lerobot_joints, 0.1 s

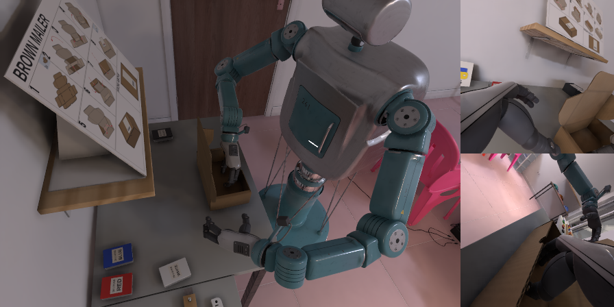R joints 49 37 -70 113 43 -51 -13, 431 -49 18, 28 -1 -96, 20 98 4, 44, tips 13 21 123, 21 79 125, 4 81 125. L joints 41 35 -22 79 99 -64 6, 553 166 142, -27 -83 -50, -95 31 0, 86, tips 16 5 124, 21 -96 126, 4 -96 125. Torso joints 280. Base. Camera 776 473 822, -38 -56 -73, -87 48 9
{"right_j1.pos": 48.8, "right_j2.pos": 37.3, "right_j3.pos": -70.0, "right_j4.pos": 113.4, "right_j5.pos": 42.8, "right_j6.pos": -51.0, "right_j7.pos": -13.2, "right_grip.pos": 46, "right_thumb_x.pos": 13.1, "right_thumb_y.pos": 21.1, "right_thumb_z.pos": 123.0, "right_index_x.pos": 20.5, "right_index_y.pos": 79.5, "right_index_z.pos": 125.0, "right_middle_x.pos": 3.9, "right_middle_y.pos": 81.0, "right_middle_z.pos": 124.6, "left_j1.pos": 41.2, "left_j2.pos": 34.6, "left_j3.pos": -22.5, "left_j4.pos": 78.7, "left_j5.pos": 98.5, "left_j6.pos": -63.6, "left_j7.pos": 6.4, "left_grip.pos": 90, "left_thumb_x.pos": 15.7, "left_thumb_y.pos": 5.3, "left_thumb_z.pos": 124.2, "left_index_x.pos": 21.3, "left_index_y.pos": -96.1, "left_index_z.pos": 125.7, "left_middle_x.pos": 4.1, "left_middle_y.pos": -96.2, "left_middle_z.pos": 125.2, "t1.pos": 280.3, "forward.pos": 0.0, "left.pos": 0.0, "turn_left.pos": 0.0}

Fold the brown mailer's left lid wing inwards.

{"right_j1.pos": 48.5, "right_j2.pos": 37.3, "right_j3.pos": -70.3, "right_j4.pos": 112.3, "right_j5.pos": 42.8, "right_j6.pos": -50.7, "right_j7.pos": -13.5, "right_grip.pos": 55, "right_thumb_x.pos": 15.1, "right_thumb_y.pos": 13.6, "right_thumb_z.pos": 124.0, "right_index_x.pos": 20.6, "right_index_y.pos": 81.1, "right_index_z.pos": 125.0, "right_middle_x.pos": 3.9, "right_middle_y.pos": 82.2, "right_middle_z.pos": 124.6, "left_j1.pos": 41.8, "left_j2.pos": 33.4, "left_j3.pos": -22.9, "left_j4.pos": 77.8, "left_j5.pos": 97.6, "left_j6.pos": -62.5, "left_j7.pos": 6.9, "left_grip.pos": 67, "left_thumb_x.pos": 14.7, "left_thumb_y.pos": -8.3, "left_thumb_z.pos": 124.6, "left_index_x.pos": 21.3, "left_index_y.pos": -85.2, "left_index_z.pos": 125.7, "left_middle_x.pos": 4.1, "left_middle_y.pos": -84.6, "left_middle_z.pos": 125.2, "t1.pos": 279.8, "forward.pos": 0.0, "left.pos": -0.1, "turn_left.pos": 0.0}
